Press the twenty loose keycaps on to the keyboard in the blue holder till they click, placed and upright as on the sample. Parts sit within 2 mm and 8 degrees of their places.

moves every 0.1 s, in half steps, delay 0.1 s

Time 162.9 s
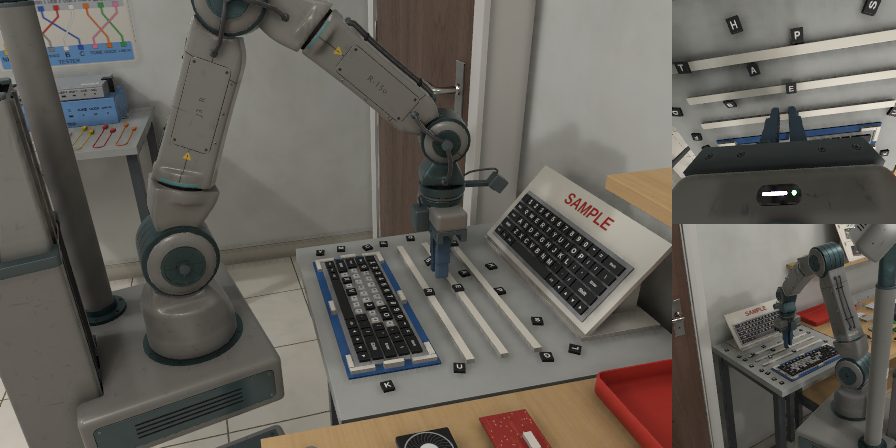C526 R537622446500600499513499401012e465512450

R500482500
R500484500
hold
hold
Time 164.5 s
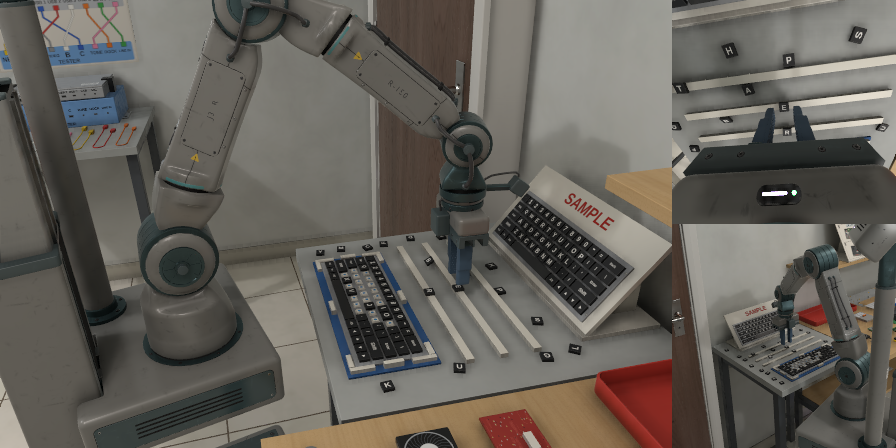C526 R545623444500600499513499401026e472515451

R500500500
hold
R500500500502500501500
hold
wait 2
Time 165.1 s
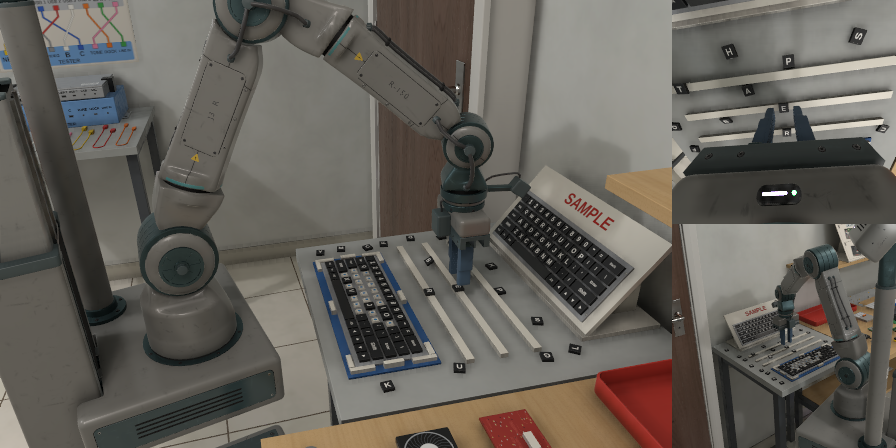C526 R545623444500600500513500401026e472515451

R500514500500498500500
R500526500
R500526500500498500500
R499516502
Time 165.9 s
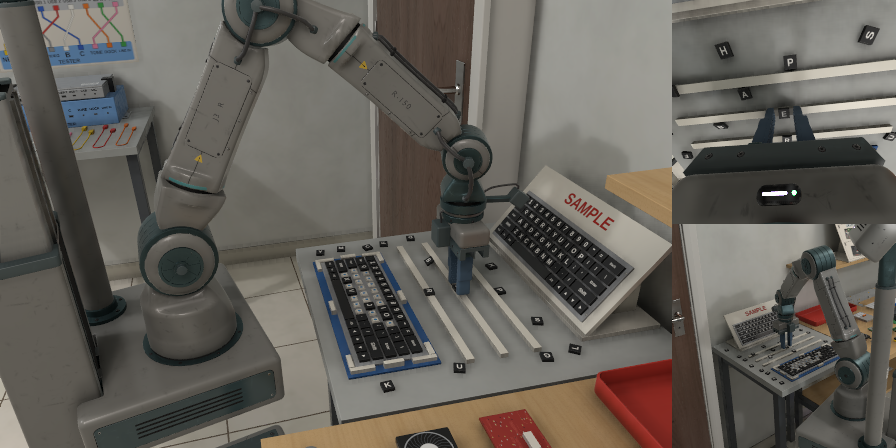C526 R545628444500600500515500401026e475516451

hold
hold
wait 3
R500488500
R496478501
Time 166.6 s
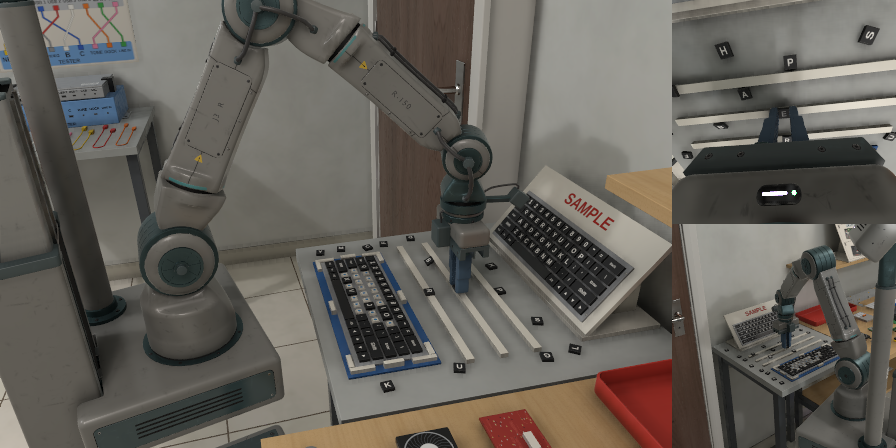C526 R545627444500600500515500401015e474516451

R470470507
R438472516
R403478528500498500500
R382488536
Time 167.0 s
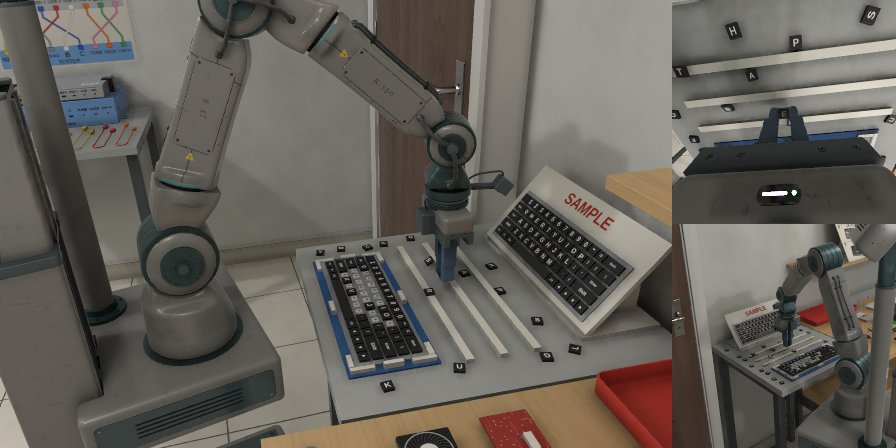C526 R534622447501600500515500401015e463511449

R375504536
R385516533499498502500
R416524526
R449524515
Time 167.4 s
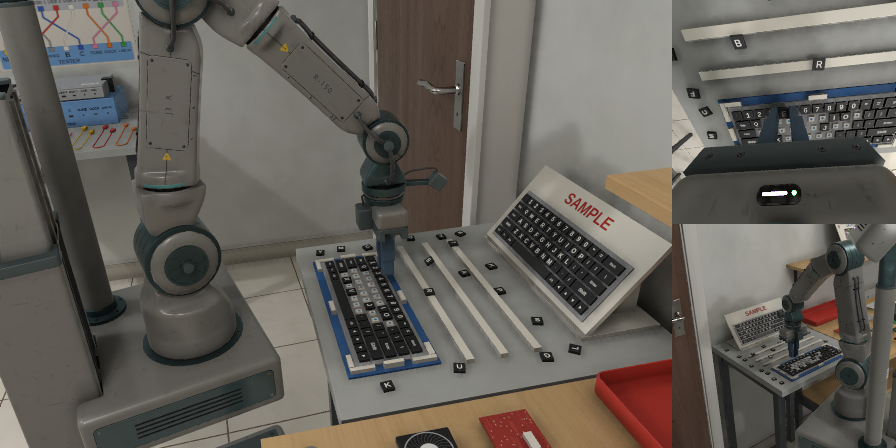C526 R513624453501600500517500401015e448507445

R477516507
hold
hold
hold
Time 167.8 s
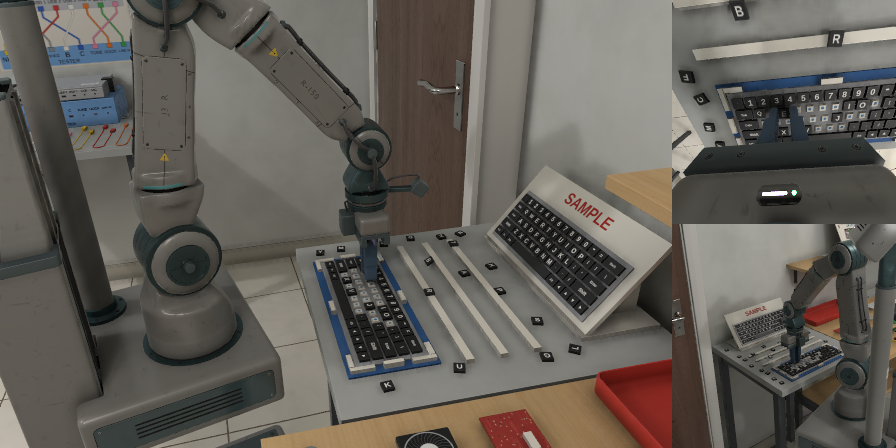C526 R509626455500600500517500401015e446507444

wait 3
R501504498
R501508498
R501508498
R500504500500500500510
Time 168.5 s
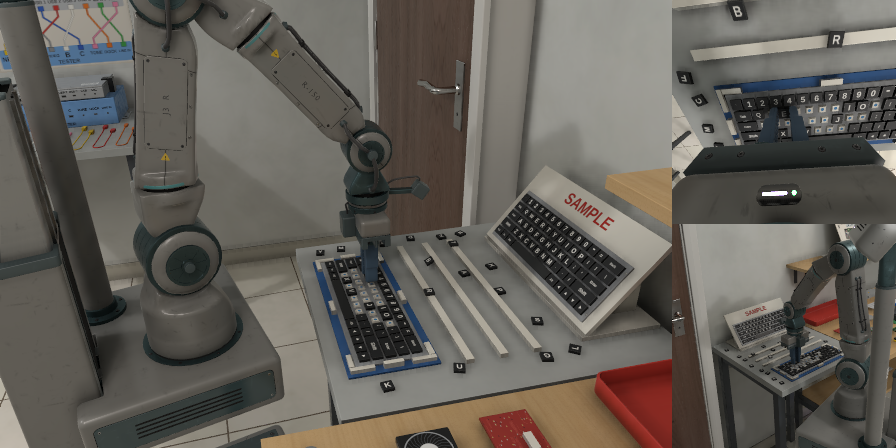C526 R509627454500600500517500401015e446507444

R500500500500500500506
hold
hold
hold
R500494500
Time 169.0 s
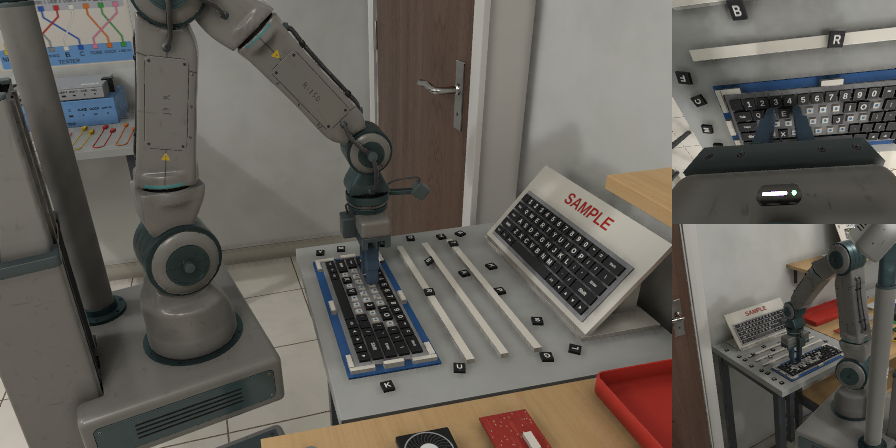C526 R509627454500600500517500401025e447507444

R500488500500500500486
R500488500
R500496500
R500512500
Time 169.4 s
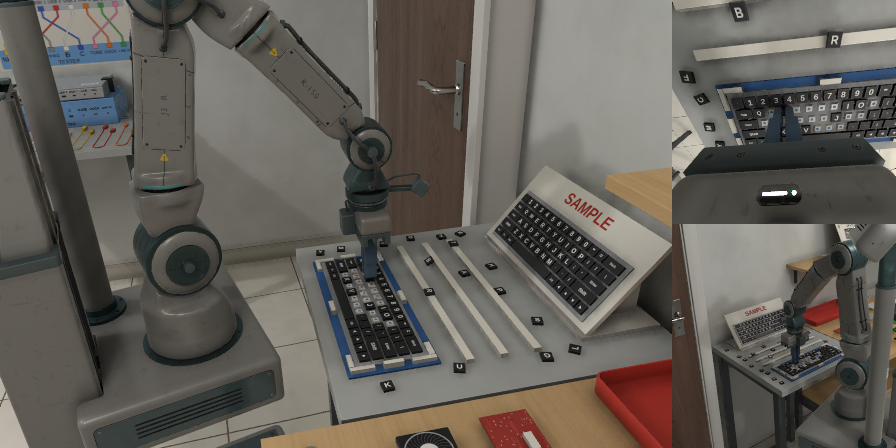C526 R509625454500600500517500401004e445507443

R500522500
R500518500
hold
hold
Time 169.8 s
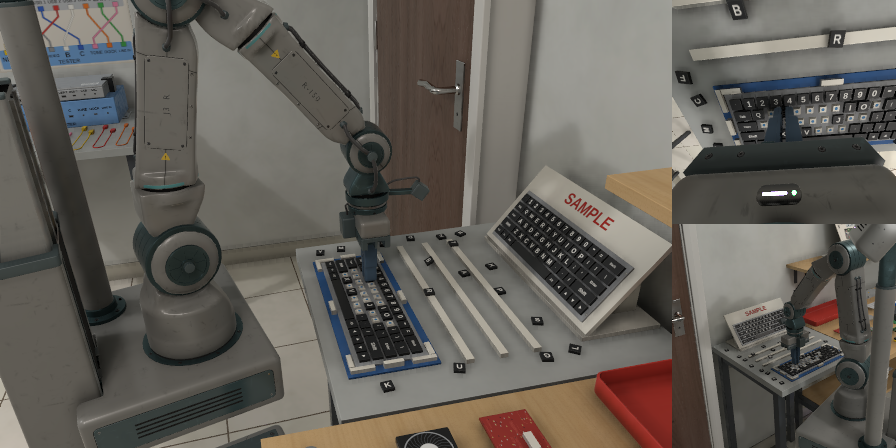C526 R509627454500600500517500401004e447507444

R500496500
R505484497500500500522
R533474483500504500500
R563474466500506500500
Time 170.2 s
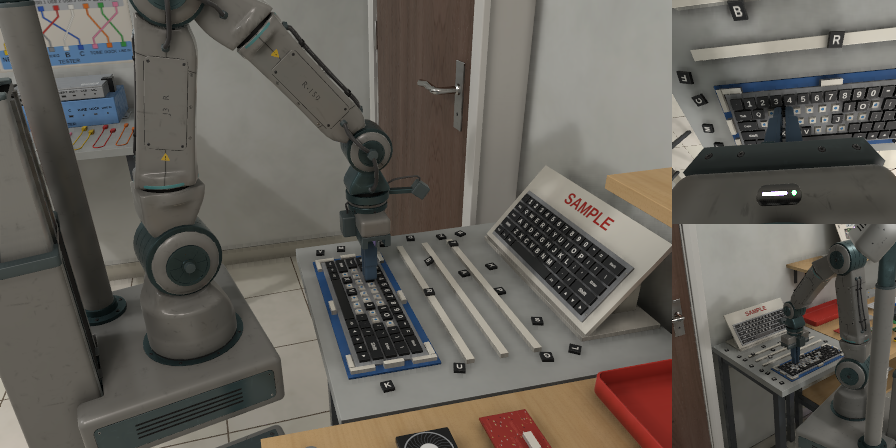C526 R509626454500600500517500401013e446507444

R595484451500510500500
R606496445500510500500
R586504454500508500500
R556506470
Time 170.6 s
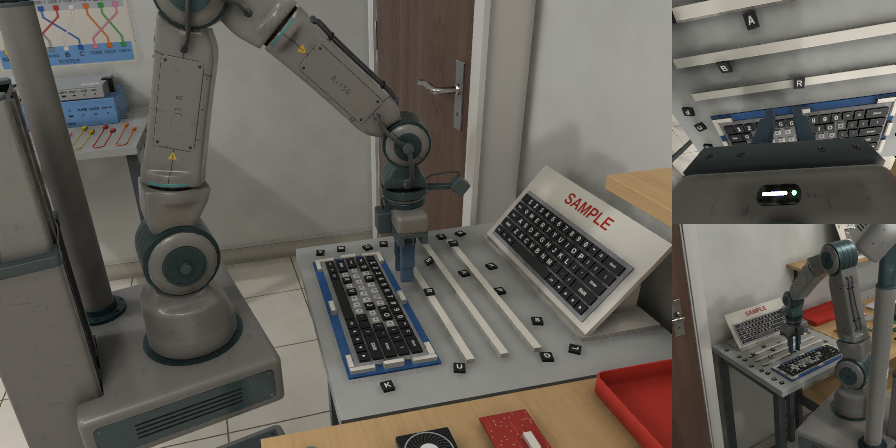C526 R528623444500600500510500401026e460510448

R523504486501502498500
R508502496
hold
hold
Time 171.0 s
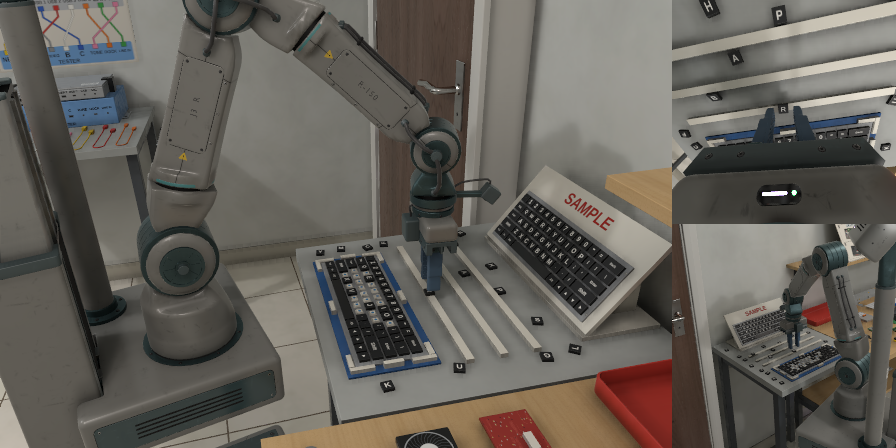C526 R533624441500600501509501400026e463511448

hold
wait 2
R499512502498500499500
R499524502
R501526503
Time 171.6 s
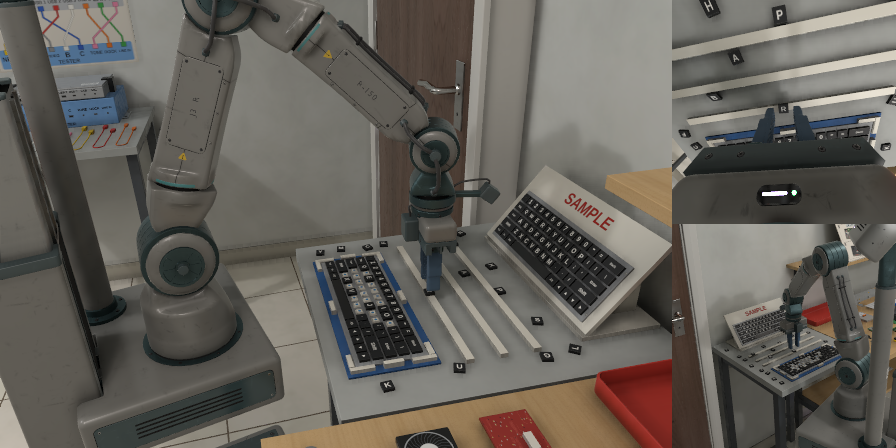C526 R532625442500600500509500400026e464511449

R500516500
R500506500
hold
hold
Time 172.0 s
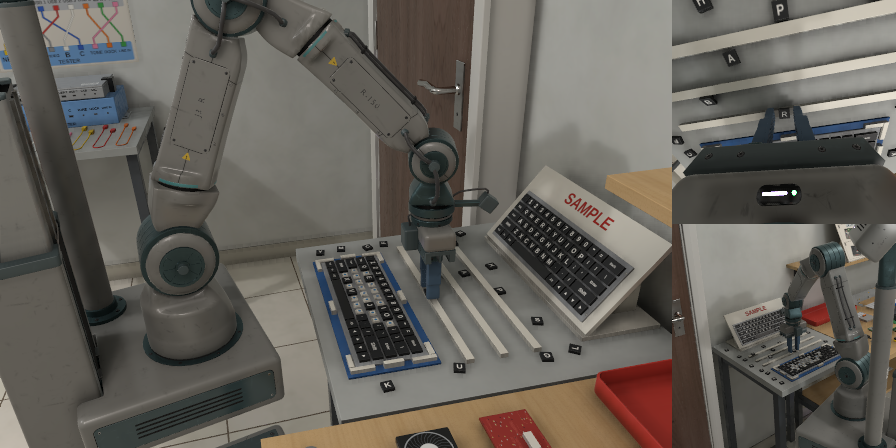C526 R533628442500600500509500400026e466512449

R500500500500500500486
hold
hold
hold
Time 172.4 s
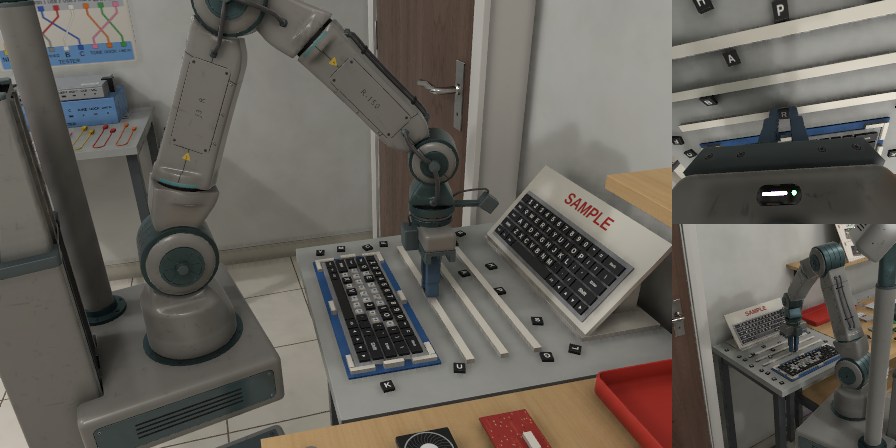C526 R533628442500600500509500400015e466512449

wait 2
R500490500
R494478500
R470472509500498500500
R439474520500494500500
R411488530500490500500
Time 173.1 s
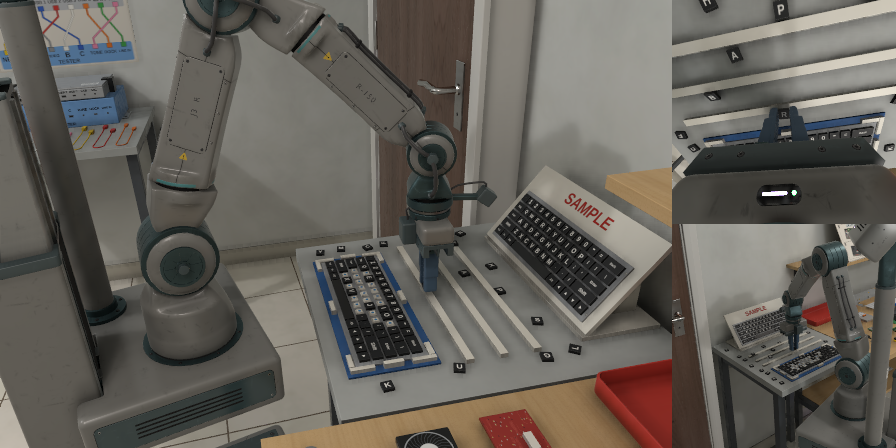C526 R531625443500600500509500400015e462511448

R399502533500490500500
R418516526501492503500
R446520517
R476516509
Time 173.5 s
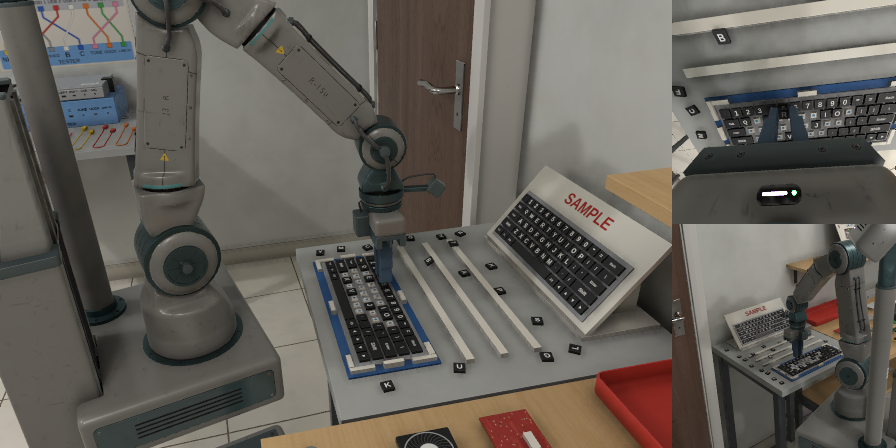C526 R511625449500600500516500401015e446507443

R491506503500498500500
hold
R503500499
hold
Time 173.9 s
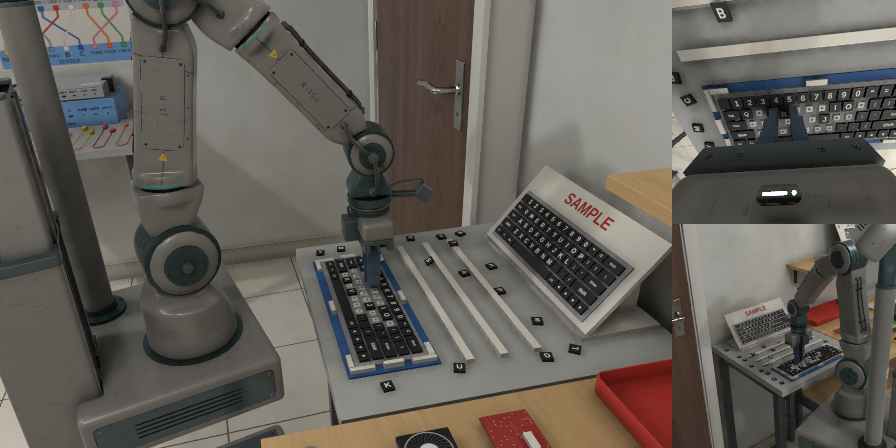C526 R509626450500600500517500401015e446507443

hold
R500500500
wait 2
R500504500
R499506502
hold
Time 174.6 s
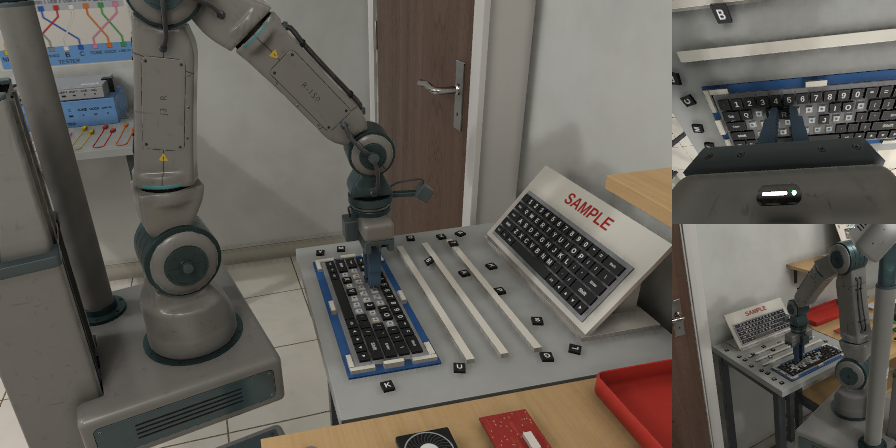C526 R510627450500600500517500401015e447507443

R500502500500500500510
R500500500500500500506
hold
hold
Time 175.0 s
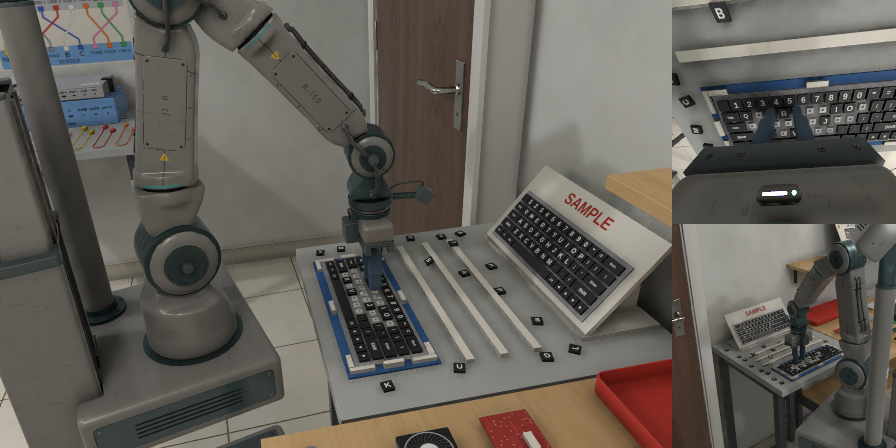C526 R510627450500600500517500401021e447507443

hold
R500494500
R498490499500502500486
R498490499
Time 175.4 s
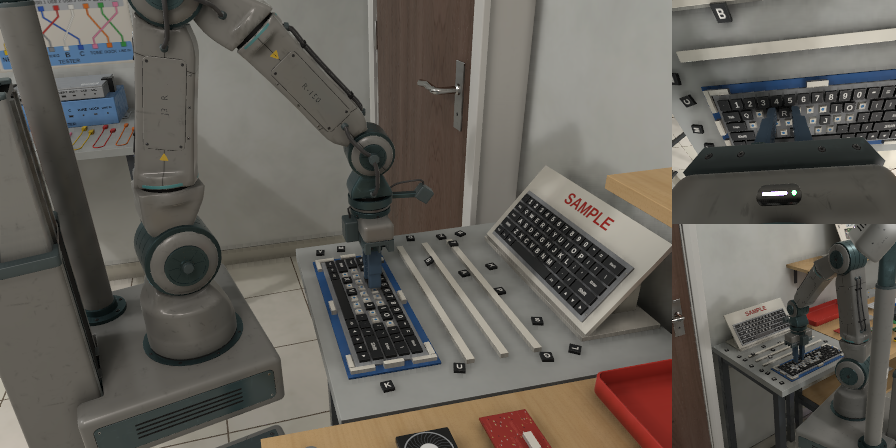C526 R509626450500600500517500401007e446507443

R500498500500500500500
R500510500
R501520498
R501518498
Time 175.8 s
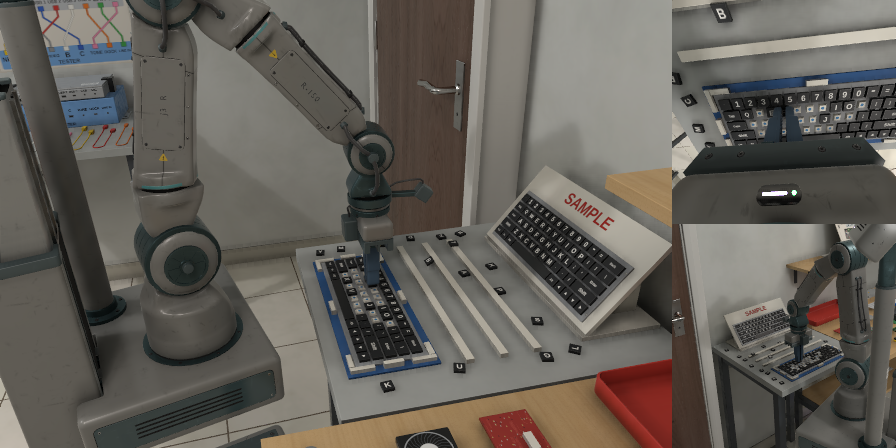C526 R509627450500600500517500401005e446507443

hold
hold
R500496500
R504484501501500498521
R515476511501500490500
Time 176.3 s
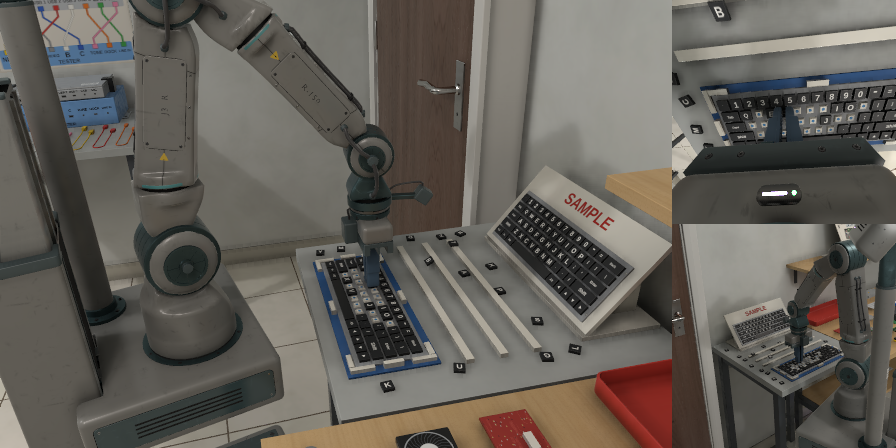C526 R509627450500600500517500401005e446507443

R531476522502500480500
R549482537505502470500
R561488545508502463500
R568494551509502459500
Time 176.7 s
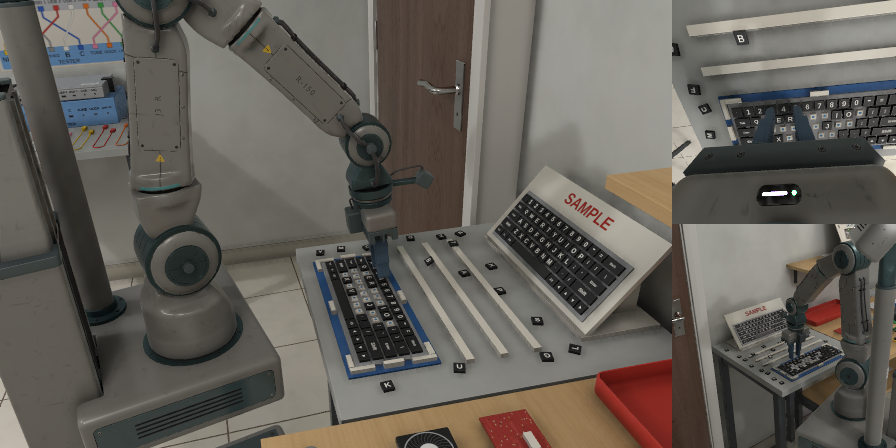C526 R517623455515599503516500401026e443506442

R568500549508502456500
R565504548507502458500
R558508544508500463500
R544512533507500473500
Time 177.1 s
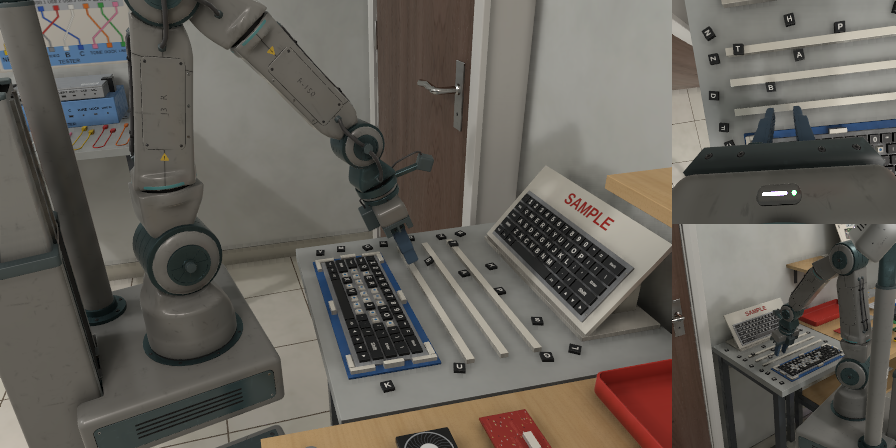C526 R529623463540591506515500401026e445507444

R527514521505500483500
R512508510503500490500
R503502503
hold
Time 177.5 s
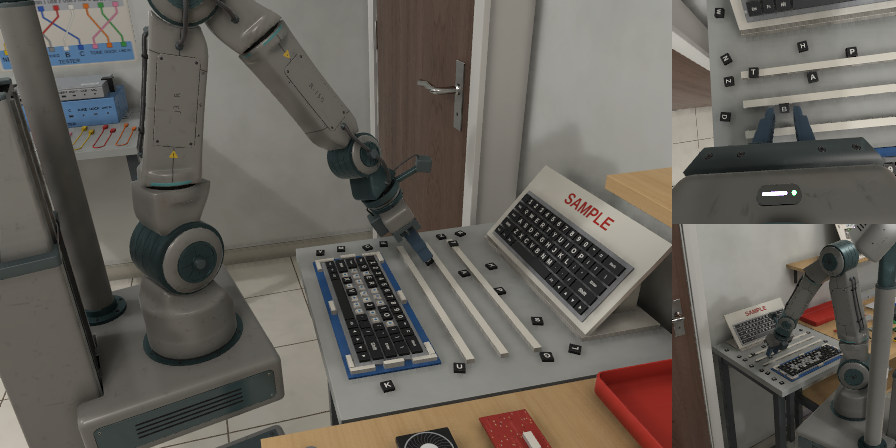C526 R535625468552585509515502401026e449508450

hold
hold
hold
hold
R509512499
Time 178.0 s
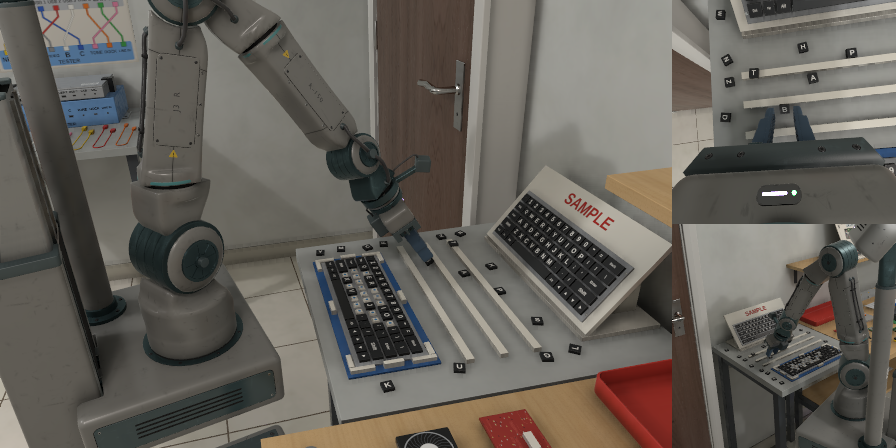C526 R535625468553584509515502401026e449508450

R515524500
R515524500499500502500
R506512500
R503504499
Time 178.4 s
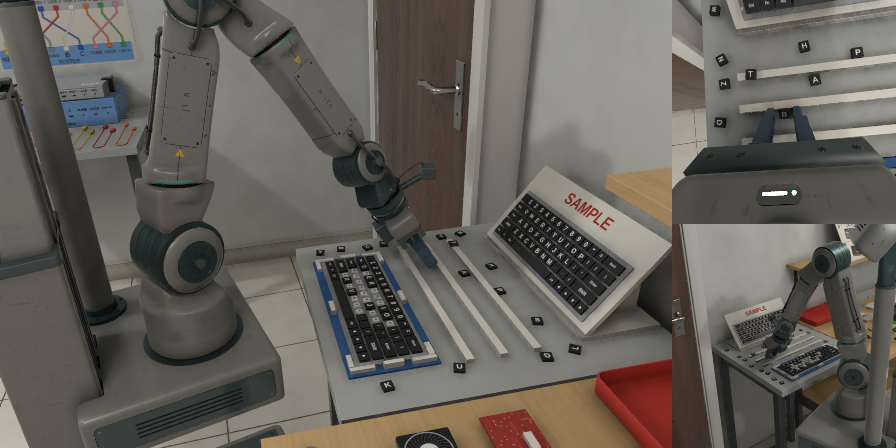C526 R537629468552585509515501401026e454509453

hold
hold
hold
R500498500500500500486
hold
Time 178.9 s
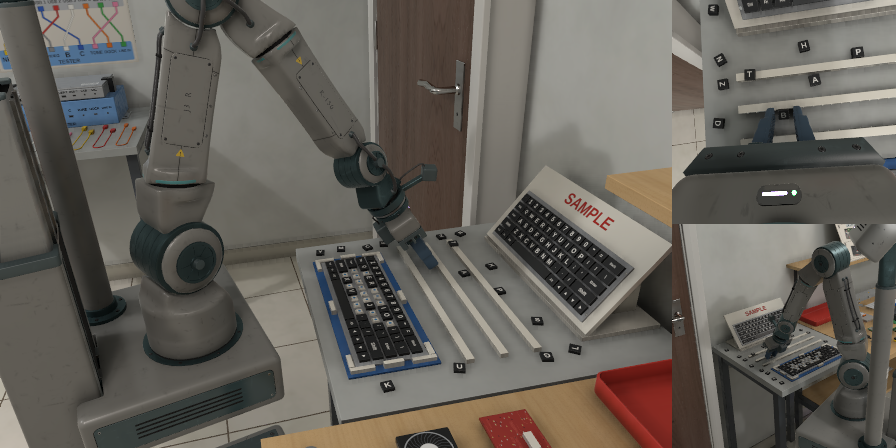C526 R537629469552585509515501401026e454509454

hold
hold
hold
hold
R494492498
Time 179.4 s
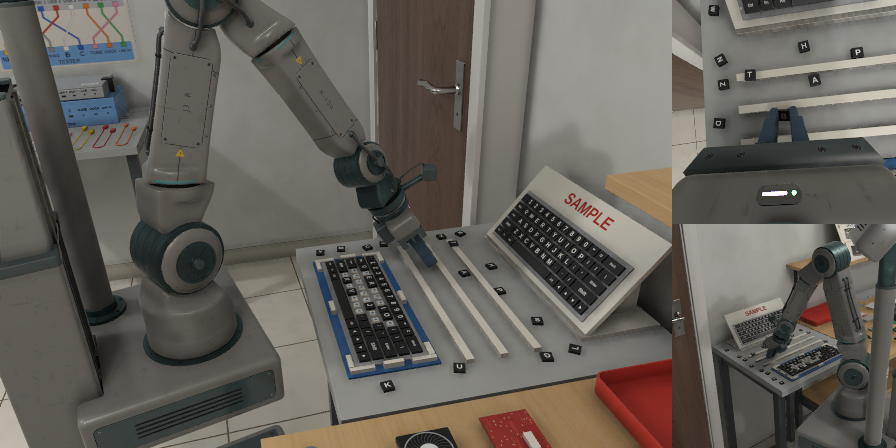C526 R537629469552585509515501401016e454509453

R489484496
R481478488501500504500
R477480480499500510500
R474478475496500511500
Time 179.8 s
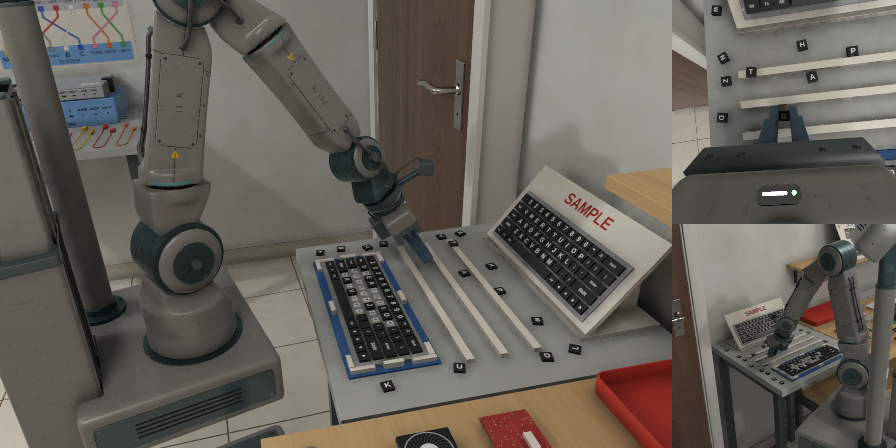C526 R535626467551586509515502401016e451508450

R463480471495500515500
R441482454493498527500
R420486435494498538500
R410494427493498542500
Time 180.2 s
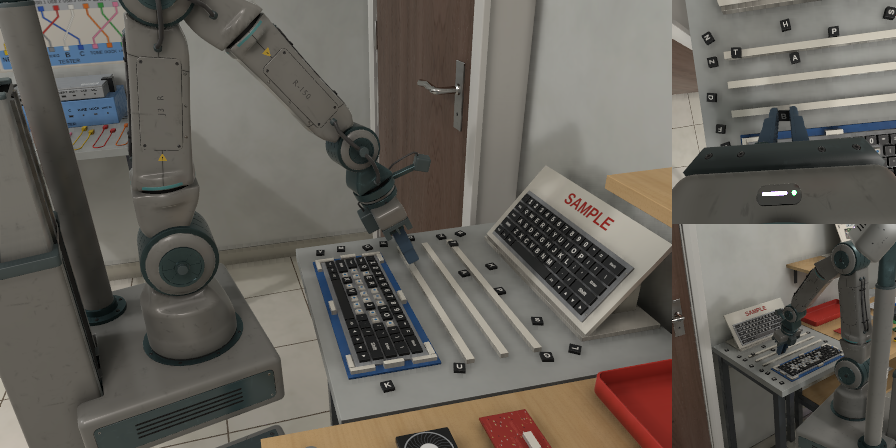C526 R525622459538592506515500401016e443506443

R410504425492498544500
R414514427491498541500
R426520436492500537500
R446526453493500527500
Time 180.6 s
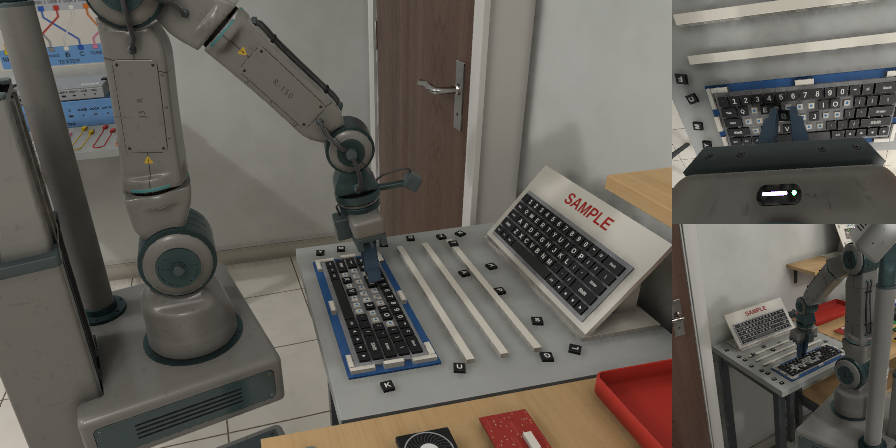C526 R508623445511599502517501401016e436506439

R469524471495500517500
R485514487
R495504494499500502500
hold
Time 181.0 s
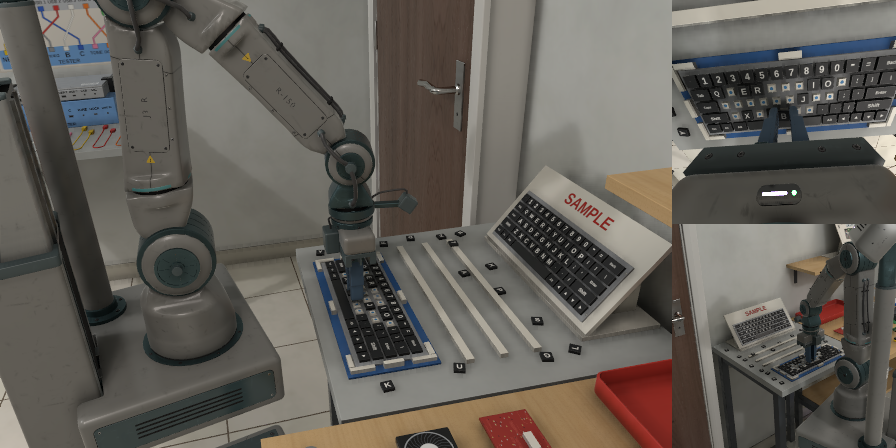C526 R502626440500600500517500401016e439506439

hold
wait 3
R499504502
R499508502
hold
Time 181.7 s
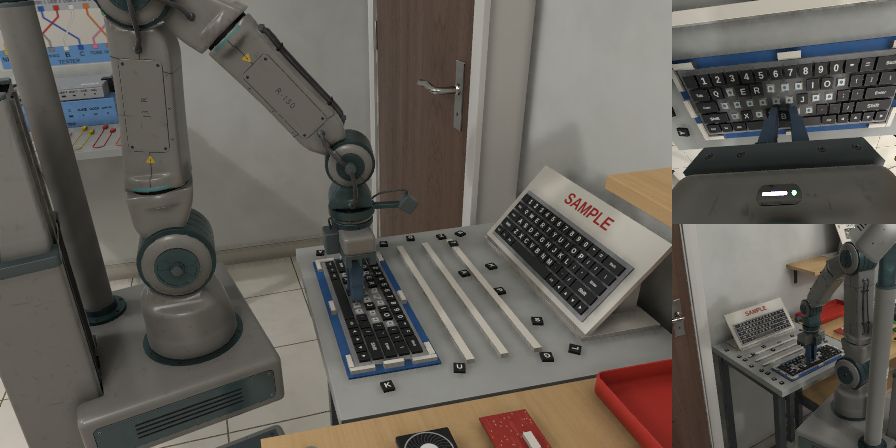C526 R502627440500600500516500401016e439506439

R500502500500500500510
R500500500500500500506
hold
hold
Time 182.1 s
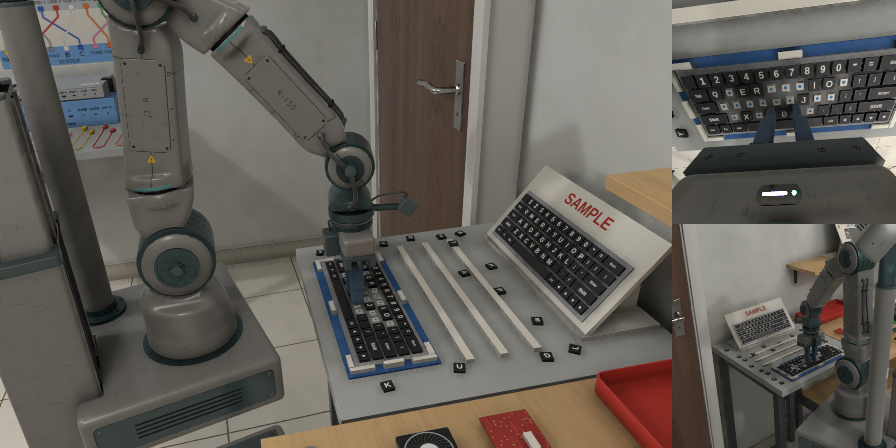C526 R502627440500600500517500401022e440506439

R500498500
R498494499
R496488499
hold
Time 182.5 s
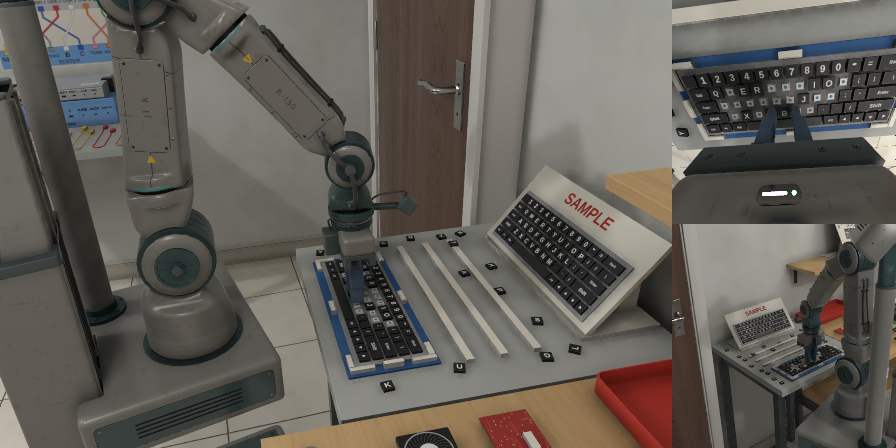C526 R501626440500600500517500401022e438506439

hold
hold
R500500500500500500486
hold
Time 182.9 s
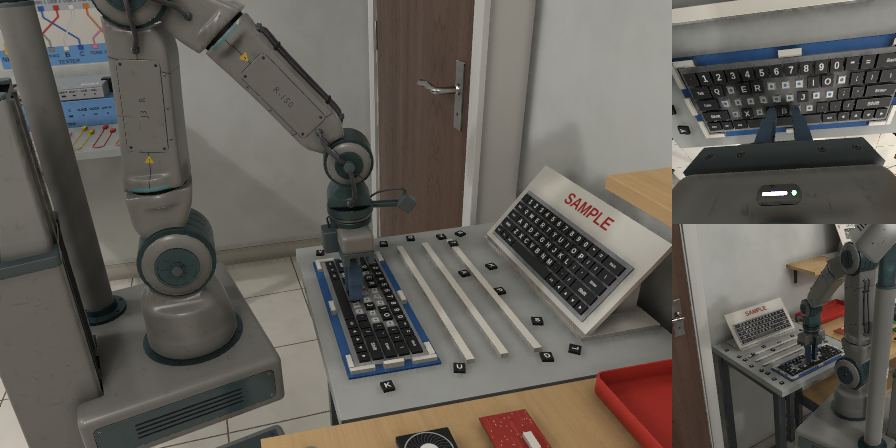C526 R501626440500600500517500401005e438506439

hold
hold
R500506500
R500516500
R500520500
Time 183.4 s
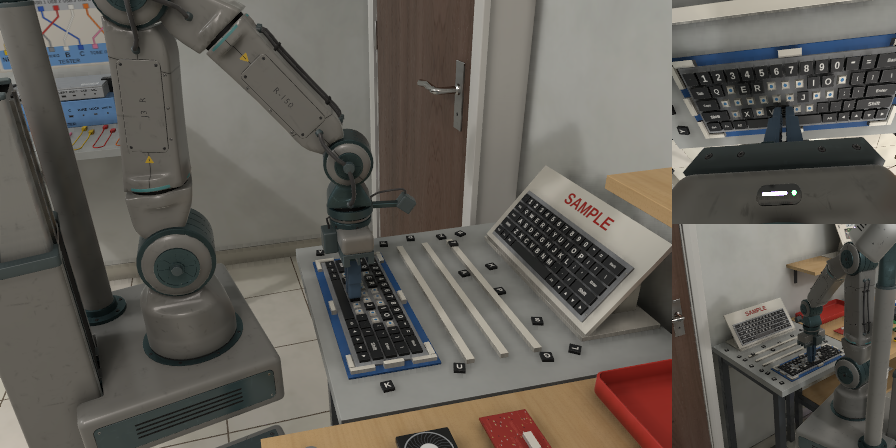C526 R501627440500600500517500401005e439506439

hold
hold
R500498500
R506484502500500500521
